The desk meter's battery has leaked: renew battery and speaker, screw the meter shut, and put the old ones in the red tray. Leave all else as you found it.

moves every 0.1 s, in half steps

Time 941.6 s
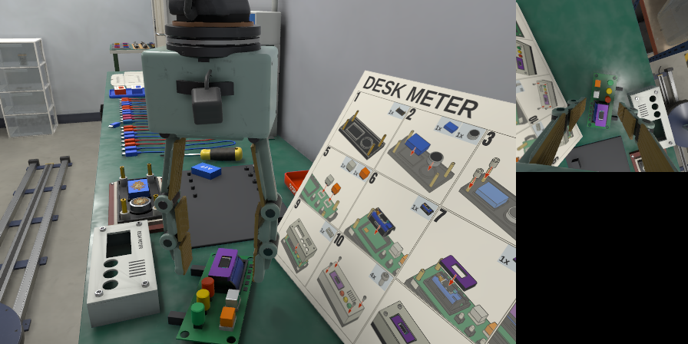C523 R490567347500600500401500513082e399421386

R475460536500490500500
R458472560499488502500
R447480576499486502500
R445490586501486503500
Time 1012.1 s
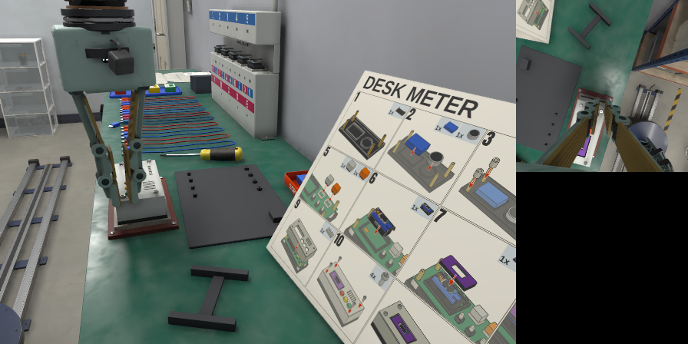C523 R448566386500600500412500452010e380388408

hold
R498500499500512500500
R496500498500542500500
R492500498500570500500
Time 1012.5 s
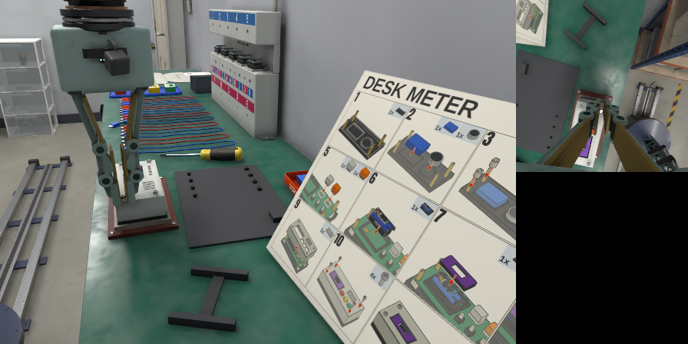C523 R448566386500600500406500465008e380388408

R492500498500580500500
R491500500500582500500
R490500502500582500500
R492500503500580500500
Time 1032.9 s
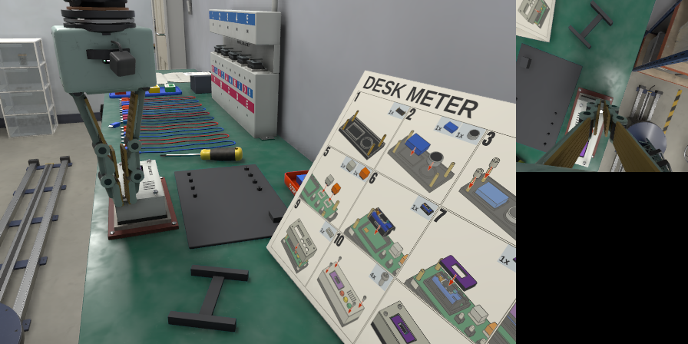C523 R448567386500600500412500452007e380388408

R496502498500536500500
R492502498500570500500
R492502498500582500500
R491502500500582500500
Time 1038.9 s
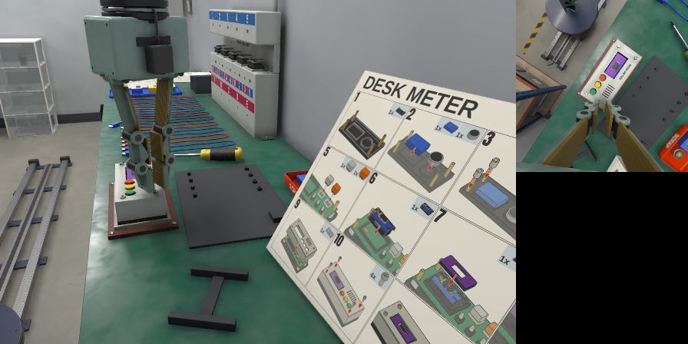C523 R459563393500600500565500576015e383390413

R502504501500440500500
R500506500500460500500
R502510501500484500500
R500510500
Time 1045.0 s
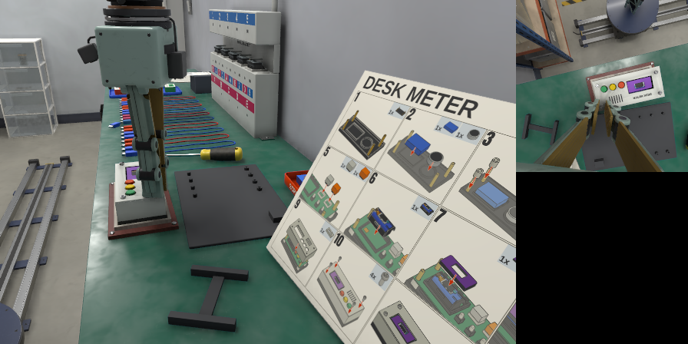C523 R459566393500600500503500600015e385392413

R500502500500440500500
R500502500500426500500
R500500500500422500500
R500500500500420500500
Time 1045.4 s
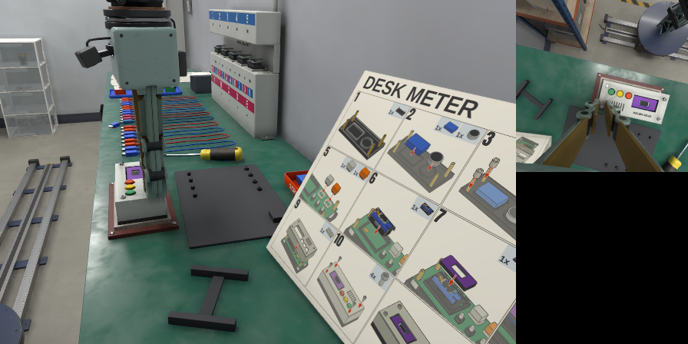C523 R459566393500600500452500588015e385392413

R500500500500420500500
R500500500500420500500
R500500500500420500500
R500500500500420500500
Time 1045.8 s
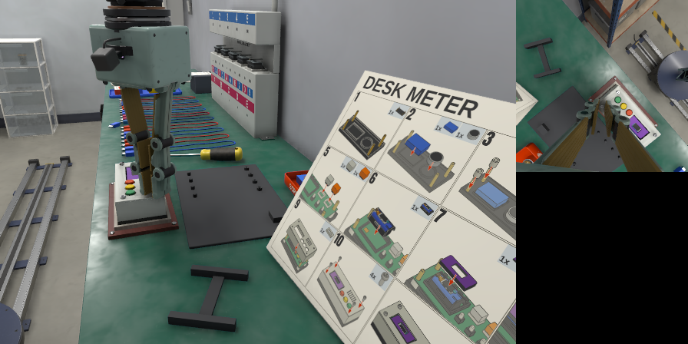C523 R459566393500600500410500544015e385392413

R500500500500420500500
R500500500500420500500
R500500500500420500500
R500500500500420500500
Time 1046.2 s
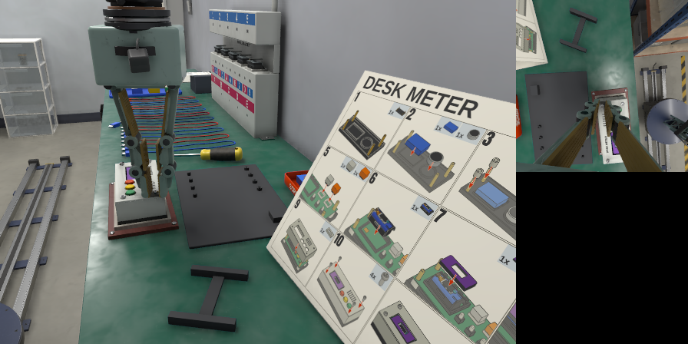C523 R459566393500600500401500484015e385392413

R500500500500420500500
R500500500500420500500
R500500500500420500500
R500500500500420500500
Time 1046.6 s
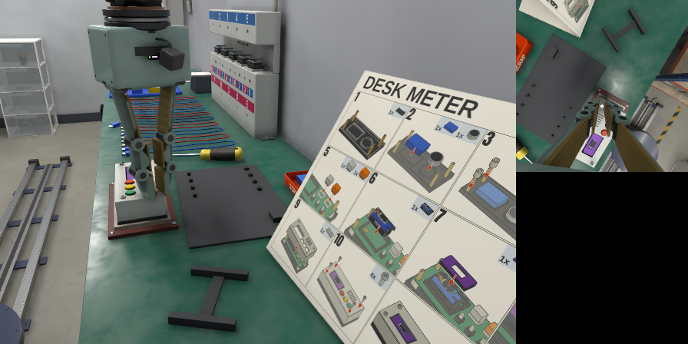C523 R459566393500600500429500430015e385392413

R500500500500420500500
R500500500500420500500
R500500500500420500500
R501500498500420500500
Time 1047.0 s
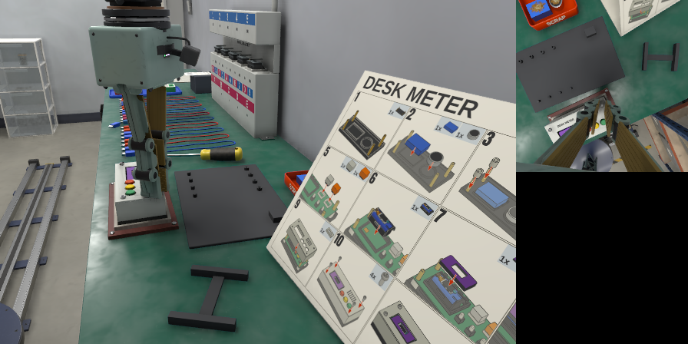C523 R459566393500600500483500401015e385392413

R500500500500420500500
R500500500500420500500
R500500500500418500500
R498500499500420500500
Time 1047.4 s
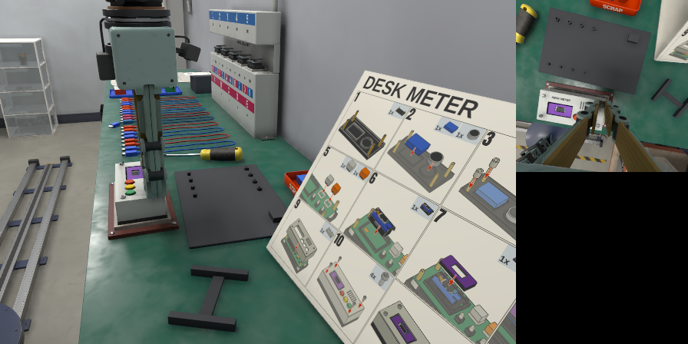C523 R459566393500600500544500410015e385392412

R498500499498420499500
R500500500498420499500
R502500501500420500500
R500500500500420500500
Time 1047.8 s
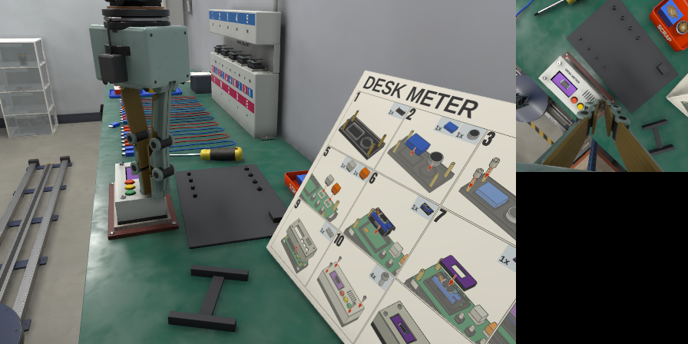C523 R459566393500600500588500452015e385392413

R500500500500420500500
R500500500500420500500
R500500500500420500500
R500500500500420500500
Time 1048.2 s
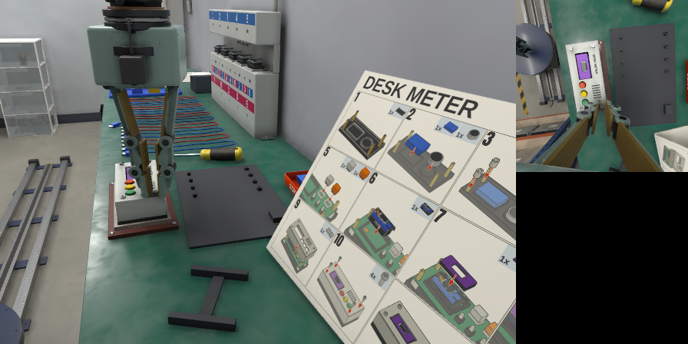C523 R459566393500600500599500512015e385392413

R500500500500420500500
R500502500500420500500
R500500500500420500500
R500500500500420500500
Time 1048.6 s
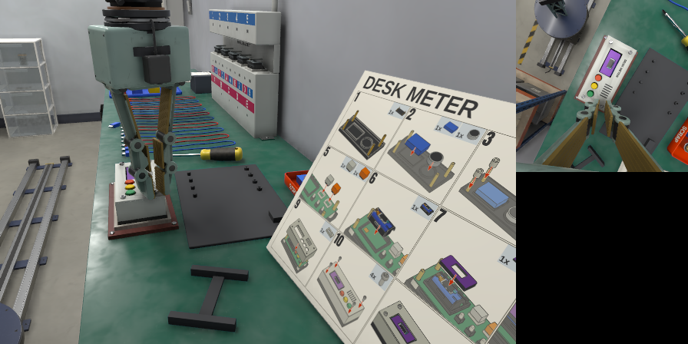C523 R459566393500600500574500567015e385392413

R500500500500426500500
R500500500500454500500
R500500500500484500500
hold
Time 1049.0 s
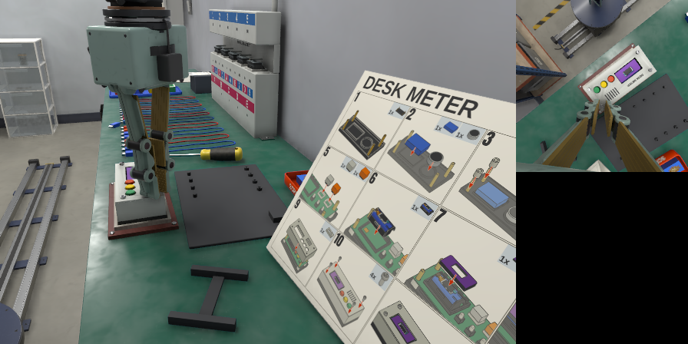C523 R459566393500600500545500590015e385392413

R500500500500502500493
hold
hold
hold
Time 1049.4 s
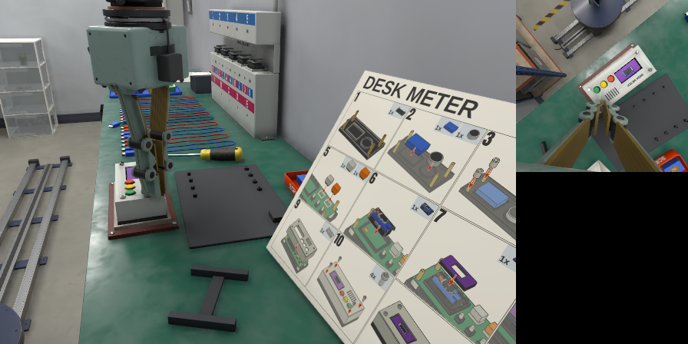C523 R459566393500600500545500589008e385392413

R500500500500506500500
R500500500500534500497
R500500500500564500500
R500500500500578500500
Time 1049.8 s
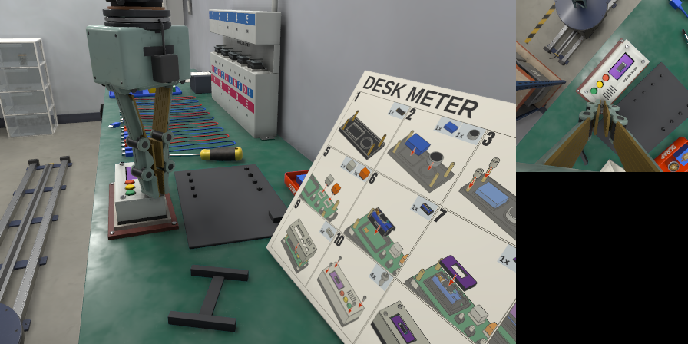C523 R459566393500600500566500575007e385392413

R500500500500580500500
R500500500500582500500
R500500500500582500500
R500500500500580500500
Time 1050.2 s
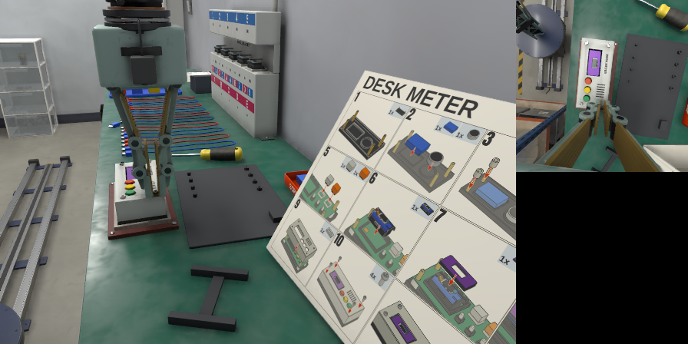C523 R459566393500600500598500522007e385392413

R500500500500580500500
R500500500500580500500
R500500500500580500500
R500500500500580500500
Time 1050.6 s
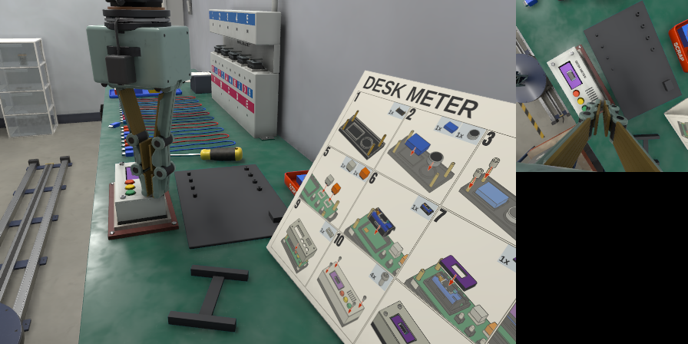C523 R459566393500600500595500469007e385392413

R500500500500580500500
R500500500500580500500
R500500500500580500500
R500500500500580500500
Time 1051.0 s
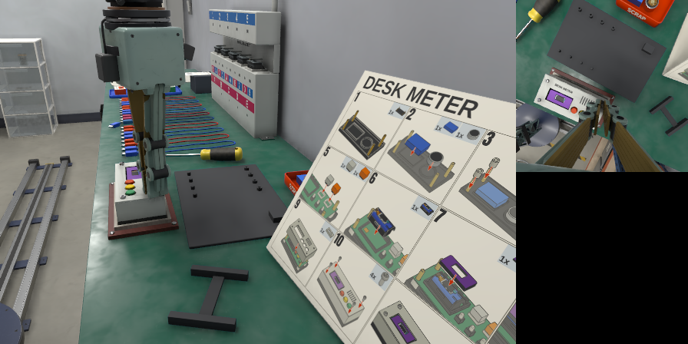C523 R459566393500600500553500415007e385392413

R500500500500580500500
R500500500500580500500
R500500500500580500500
R500500500500580500500
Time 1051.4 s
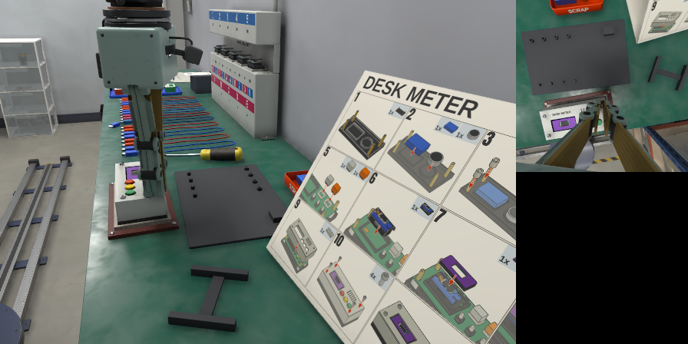C523 R459566393500600500494500400007e385392413

R500500500500580500500
R500500500500580500500
R500500500500582500500
R500500500500582500500
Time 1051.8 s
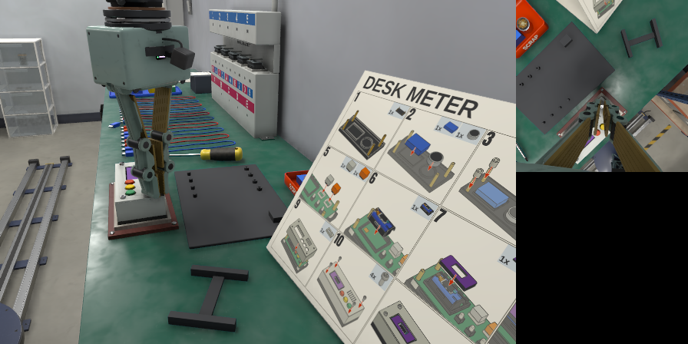C523 R459566393500600500437500423007e385392413

R500500500500580500500
R500500500500580500500
R500500500500580500500
R500500500500580500500
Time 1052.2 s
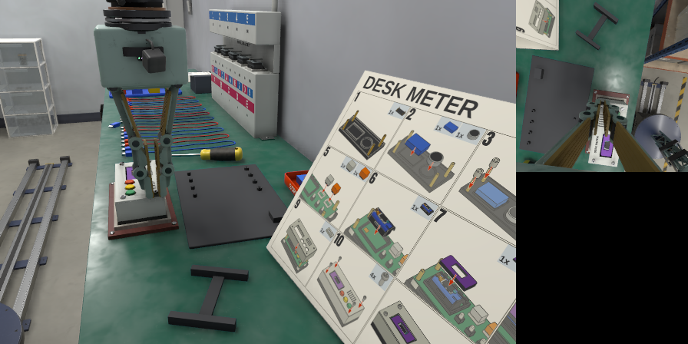C523 R459566393500600500406500467007e385392413

R500500500500580500500
R500500500500580500500
R500500500500580500500
R500500500500580500500
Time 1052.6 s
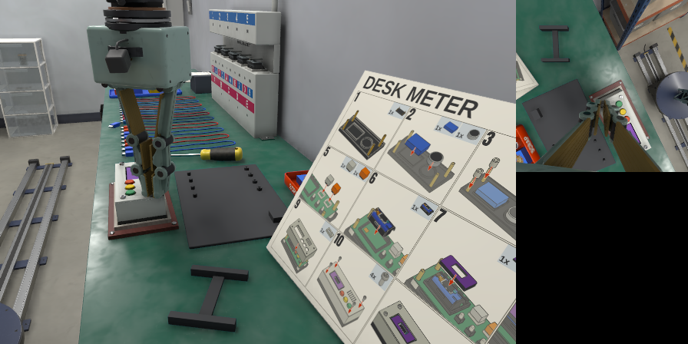C523 R459566393500600500406500535007e385392413

R500500500500580500500
R500500500500580500500
R500500500500580500500
R500500500500580500500
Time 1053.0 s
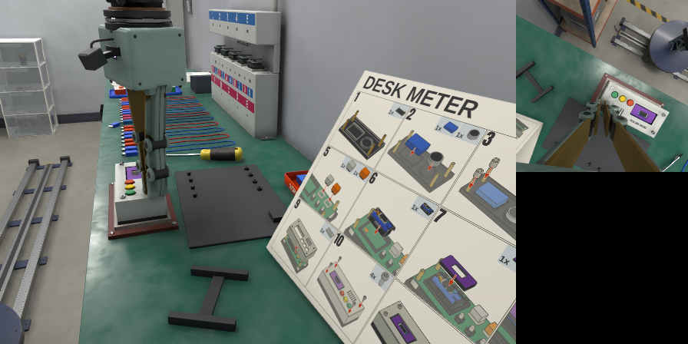C523 R459566393500600500444500583007e385392413

R500500500500580500500
R500500500500580500500
R500500500500570500500
R500500500500540500500
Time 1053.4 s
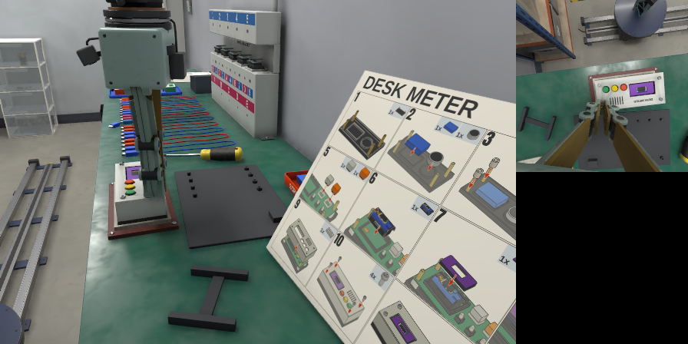C523 R459567393500600500499500600007e385392412

hold
hold
R500500500500498500507
hold
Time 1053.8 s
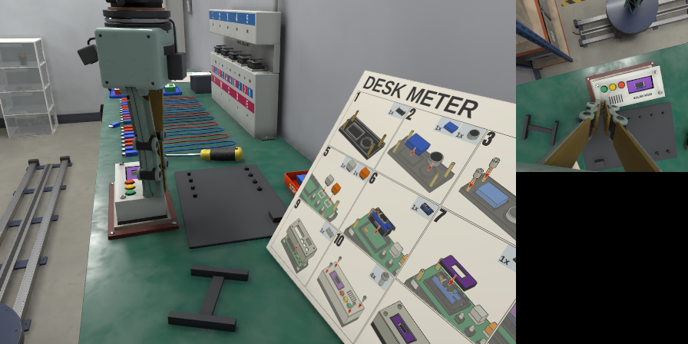C523 R459567393500600500504500600007e385392412

hold
hold
hold
R500500500500476500500
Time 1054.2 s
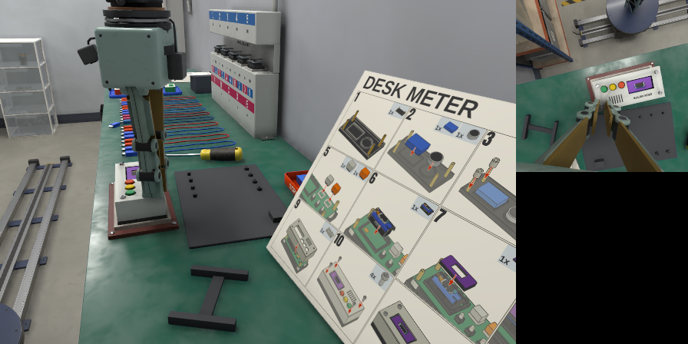C523 R459566393500600500504500600015e385392412

R500500500500442500500
R500498500500424500500
R500498500500420500500
R500500500500418500500
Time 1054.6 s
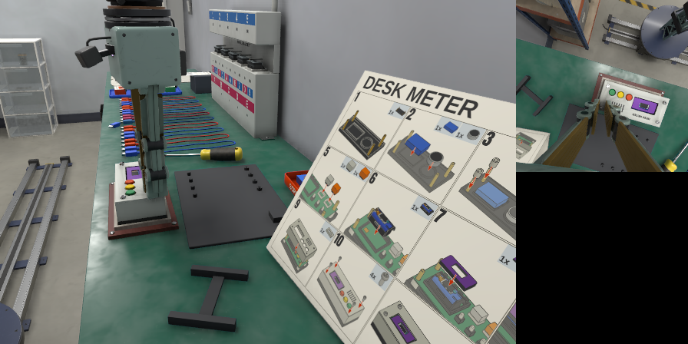C523 R459566393500600500447500585015e385392413

R500502500500418500500
R500500500500420500500
R500500500500420500500
R500500500500420500500
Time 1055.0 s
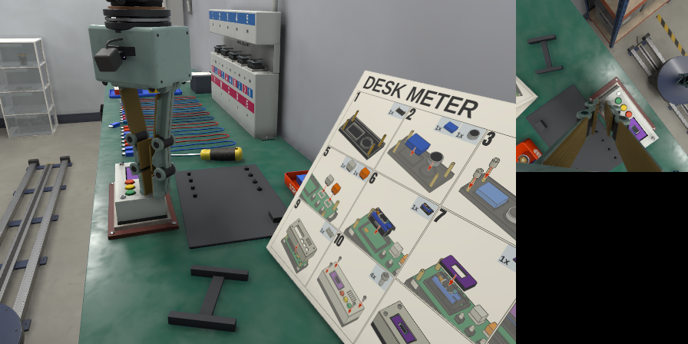C523 R459566393500600500408500538015e385392413

R500500500500420500500
R500500500500420500500
R500500500500420500500
R500500500500420500500
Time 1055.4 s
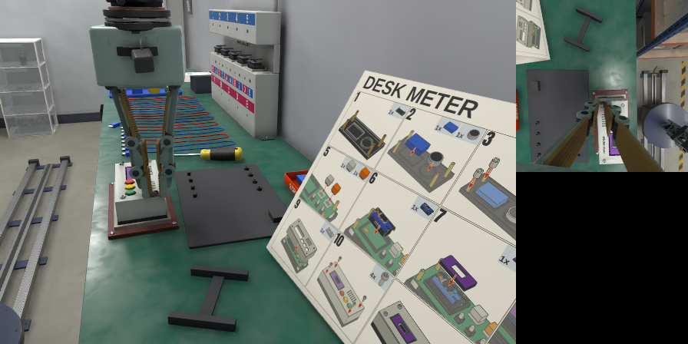C523 R459566393500600500403500477015e385392413

R500500500500420500500
R500500500500420500500
R500500500500420500500
R500500500500420500500
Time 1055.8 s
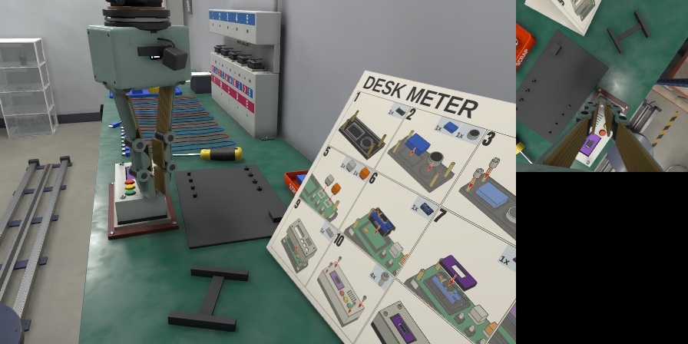C523 R459566393500600500434500425015e385392413

R500500500500420500500
R500500500500420500500
R500500500500420500500
R500500500500420500500
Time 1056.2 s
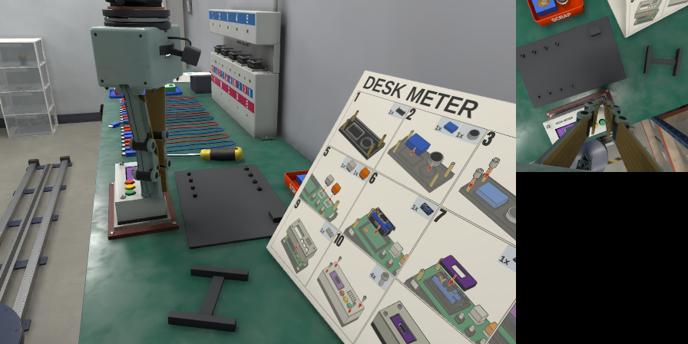C523 R459566393500600500490500401015e385392413

R500500500500420500500
R500500500500420500500
R500500500500420500500
R500500500500420500500
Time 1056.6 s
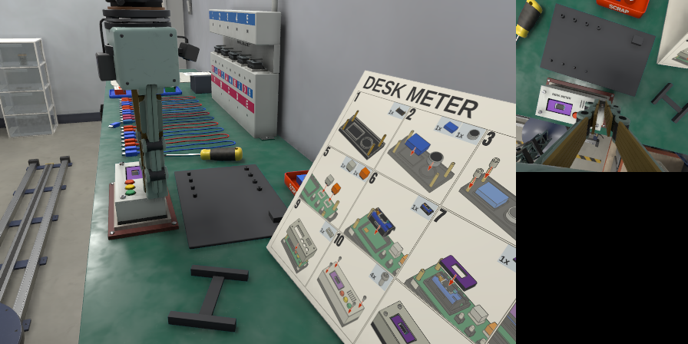C523 R459566393500600500549500413015e385392413

R500500500500420500500
R500500500500420500500
R500500500500420500500
R500500500500420500500
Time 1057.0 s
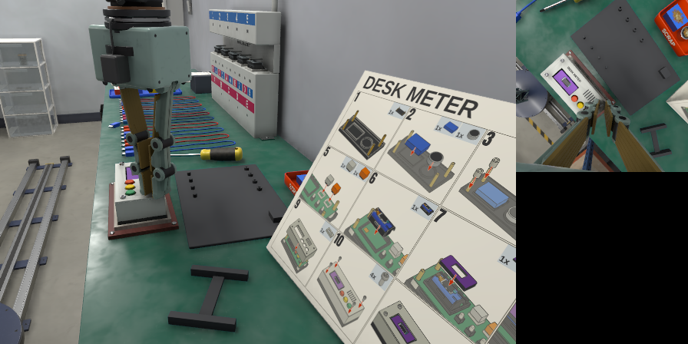C523 R459566393500600500591500458015e385392413

R500500500500420500500
R500500500500420500500
R500500500498420499500
R500502500500420500500
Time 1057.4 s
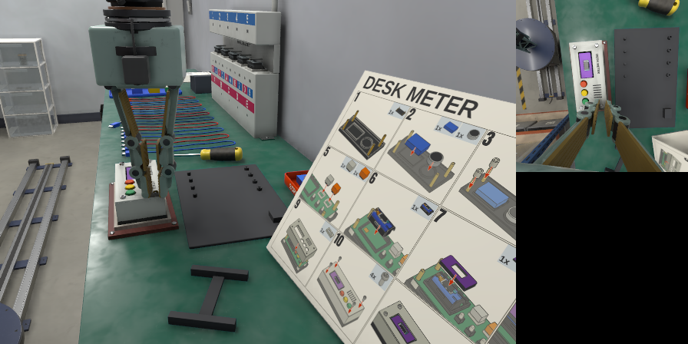C523 R459566393500600500598500518015e385392413

R500500500500420500500
R501500498500420500500
R498500499500420500500
R500500500500420500500
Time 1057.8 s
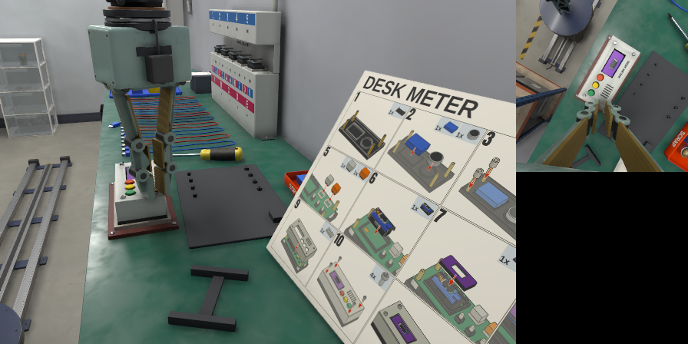C523 R459566393500600500569500572015e385392413

R500500500500424500500
R500500500500450500500
hold
hold
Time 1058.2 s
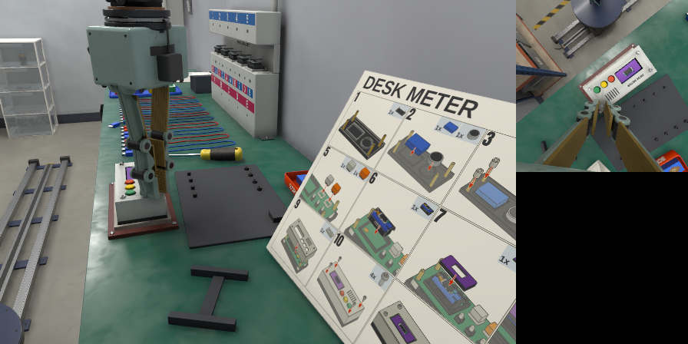C523 R459566393500600500545500589015e385392413

R500500500500502500493
hold
hold
hold
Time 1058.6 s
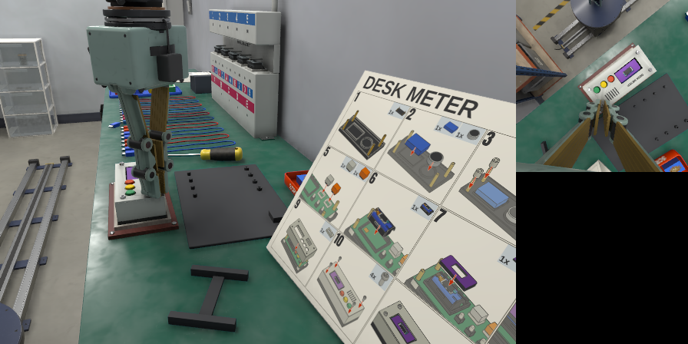C523 R459566393500600500545500589008e385392413

R500500500500504500500
R500500500500530500500
R500500500500562500500
R500500500500578500500
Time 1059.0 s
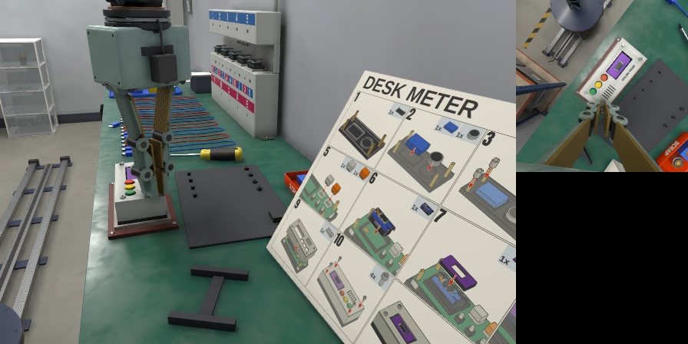C523 R459566393500600500571500571008e385392413

R500500500500580500500
R500500500500580500500
R500500500500582500500
R500500500500582500500
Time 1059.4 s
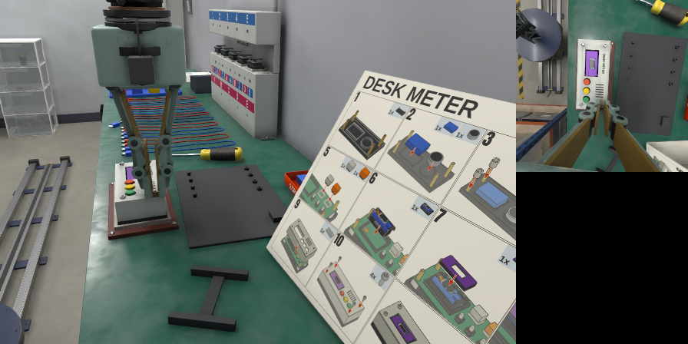C523 R459566393500600500597500524008e385392413

R500500500500580500500
R500500500500580500500
R500500500500580500500
R500500500500580500500
